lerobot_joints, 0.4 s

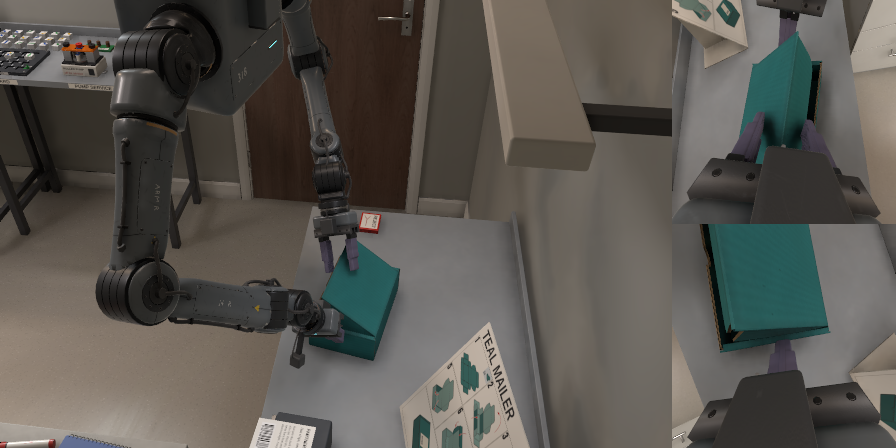R joints 11 47 -74 95 -8 -19 -6, 295 -133 79, 30 48 -82, 94 1 35, 0. L joints -7 36 -59 107 -5 -32 -23, 251 18 139, 34 -54 -77, -92 -1 -40, 54. Torso joints 748. Base. Camera 589 -1004 1169, -25 72 -64, 94 33 0
{"right_j1.pos": 11.2, "right_j2.pos": 47.1, "right_j3.pos": -74.1, "right_j4.pos": 95.3, "right_j5.pos": -8.2, "right_j6.pos": -18.7, "right_j7.pos": -6.3, "right_grip.pos": 0, "left_j1.pos": -7.3, "left_j2.pos": 35.8, "left_j3.pos": -58.6, "left_j4.pos": 106.8, "left_j5.pos": -5.3, "left_j6.pos": -32.2, "left_j7.pos": -23.4, "left_grip.pos": 58, "t1.pos": 748.0, "forward.pos": 0.0, "left.pos": 0.0, "turn_left.pos": 0.0}

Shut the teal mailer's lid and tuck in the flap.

{"right_j1.pos": 11.1, "right_j2.pos": 46.5, "right_j3.pos": -74.3, "right_j4.pos": 94.6, "right_j5.pos": -8.1, "right_j6.pos": -19.3, "right_j7.pos": -6.5, "right_grip.pos": 0, "left_j1.pos": -6.8, "left_j2.pos": 34.3, "left_j3.pos": -58.9, "left_j4.pos": 102.5, "left_j5.pos": -4.6, "left_j6.pos": -29.4, "left_j7.pos": -24.4, "left_grip.pos": 57, "t1.pos": 747.3, "forward.pos": 0.0, "left.pos": 0.0, "turn_left.pos": 0.0}
